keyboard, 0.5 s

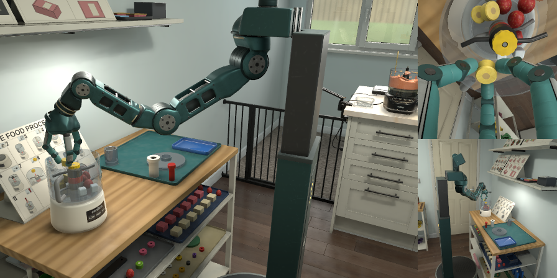R -424 459 1023, 0 100 0, 100 0 6, 27, tips 0 -23 152, 18 10 152, -19 11 152. Base. Camera 699, 1 35 94, 100 -2 0

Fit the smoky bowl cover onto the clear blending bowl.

> d6 r45 w91 e11 z36 thumb 0 -17 0 index 16 9 0 middle -15 8 0
